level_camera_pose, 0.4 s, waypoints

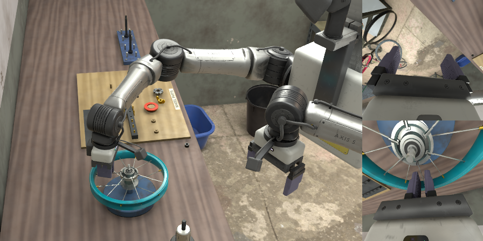R -167 883 949, -5 100 1, -11 0 -99, 12. L 230 690 748, 0 100 0, -64 0 77, 94. Base. Camera 1830, 3 60 80, 100 -5 0
R458721487495600501489500401012 L558672437500600500436500577094 B500500500

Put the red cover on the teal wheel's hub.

R459716489495600501489500401052
